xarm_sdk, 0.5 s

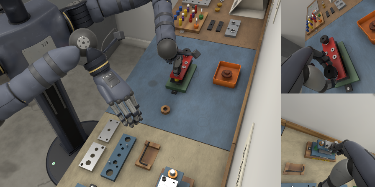R 574 37 312, 0 0 -100, 100 0 0, 96, tips 15 -12 123, 21 106 124, 4 106 125, -13 107 122, -28 104 102. L 442 412 116, 0 0 -100, 52 -86 0, 33, tips 15 -23 125, 24 -71 126, 6 -71 126, -10 -40 66, -21 -39 59. Camera 1002 -218 915, -54 40 -74, 68 73 -10
right.set_servo_cartesian([573.8, 36.9, 312.3, -180.0, 0.0, 90.0])
right.set_gripper_position(850)
right.move_thumb(14.9, -12.0, 123.1)
right.move_index(21.1, 105.6, 124.2)
right.move_middle(3.9, 106.3, 125.3)
right.move_ring(-12.6, 106.7, 121.6)
right.move_little(-28.2, 104.3, 102.2)
left.set_servo_cartesian([442.2, 412.4, 115.6, -179.9, -0.1, 31.1])
left.set_gripper_position(293)
left.move_thumb(14.5, -23.2, 124.9)
left.move_index(24.2, -71.4, 125.8)
left.move_middle(5.9, -71.3, 125.7)
left.move_ring(-9.8, -40.3, 66.2)
left.move_little(-21.3, -39.1, 59.4)

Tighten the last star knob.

right.set_servo_cartesian([573.2, 36.8, 312.3, -180.0, 0.0, 90.0])
left.set_servo_cartesian([442.0, 412.3, 115.7, -180.0, 0.0, -6.5])
left.set_gripper_position(135)
left.move_thumb(16.7, -42.6, 119.3)
left.move_index(23.0, -59.9, 122.6)
left.move_middle(5.9, -62.0, 122.5)
left.move_ring(-9.8, -40.3, 61.1)
left.move_little(-20.3, -40.1, 54.7)
